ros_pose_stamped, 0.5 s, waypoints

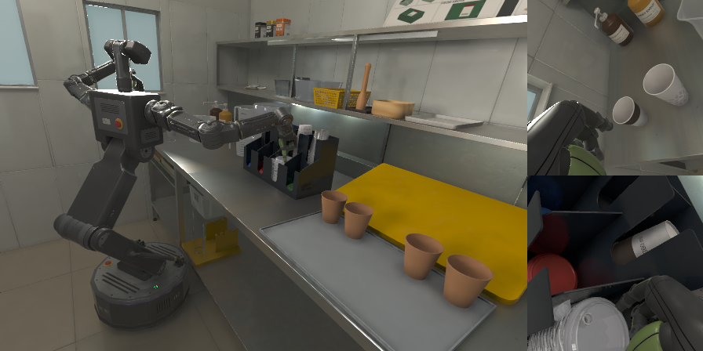R 261 -724 139, 4 -16 -99, 96 28 -1, 51, tips 14 2 124, 15 92 125, 6 45 67, -10 42 59, -22 41 53. L 471 452 300, 3 17 -98, -100 9 -1, 69, tips 15 12 123, 15 -101 125, 6 -43 74, -9 -41 66, -21 -39 59. Base. Camera -902 -1153 512, 85 39 -36, 44 -90 6
right_pose: {position: {x: 0.2611, y: -0.7237, z: 0.1385}, orientation: {x: 0.599, y: 0.797, z: -0.053, w: 0.065}}
right_gripper: {position: 0.0514}
right_thumb: {thumb_x: 0.0142, thumb_y: 0.0019, thumb_z: 0.1239}
right_index: {index_x: 0.0148, index_y: 0.0921, index_z: 0.1255}
right_middle: {middle_x: 0.0063, middle_y: 0.0446, middle_z: 0.0666}
right_ring: {ring_x: -0.0097, ring_y: 0.0418, ring_z: 0.0590}
right_little: {little_x: -0.0218, little_y: 0.0406, little_z: 0.0533}
left_pose: {position: {x: 0.4707, y: 0.4522, z: 0.2996}, orientation: {x: -0.672, y: 0.736, z: 0.054, w: 0.068}}
left_gripper: {position: 0.0689}
left_thumb: {thumb_x: 0.0152, thumb_y: 0.0118, thumb_z: 0.1231}
left_index: {index_x: 0.0151, index_y: -0.1008, index_z: 0.1252}
left_middle: {middle_x: 0.0060, middle_y: -0.0434, middle_z: 0.0739}
left_ring: {ring_x: -0.0094, ring_y: -0.0406, ring_z: 0.0657}
left_little: {little_x: -0.0213, little_y: -0.0389, little_z: 0.0592}
base: {forward: 0.0000, left: 0.0000, turn_left: 0.000}

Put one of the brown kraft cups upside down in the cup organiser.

right_pose: {position: {x: 0.2560, y: -0.7210, z: 0.1668}, orientation: {x: 0.599, y: 0.797, z: -0.053, w: 0.065}}
right_gripper: {position: 0.0637}
right_thumb: {thumb_x: 0.0142, thumb_y: -0.0073, thumb_z: 0.1239}
right_index: {index_x: 0.0148, index_y: 0.0998, index_z: 0.1255}
right_middle: {middle_x: 0.0063, middle_y: 0.0439, middle_z: 0.0720}
right_ring: {ring_x: -0.0097, ring_y: 0.0398, ring_z: 0.0627}
right_little: {little_x: -0.0218, little_y: 0.0406, little_z: 0.0558}
left_pose: {position: {x: 0.4015, y: 0.4679, z: 0.3072}, orientation: {x: -0.672, y: 0.736, z: 0.054, w: 0.067}}
left_gripper: {position: 0.0691}
left_thumb: {thumb_x: 0.0151, thumb_y: 0.0120, thumb_z: 0.1235}
left_index: {index_x: 0.0150, index_y: -0.1050, index_z: 0.1235}
left_middle: {middle_x: 0.0060, middle_y: -0.0437, middle_z: 0.0737}
left_ring: {ring_x: -0.0095, ring_y: -0.0398, ring_z: 0.0652}
left_little: {little_x: -0.0207, little_y: -0.0391, little_z: 0.0587}
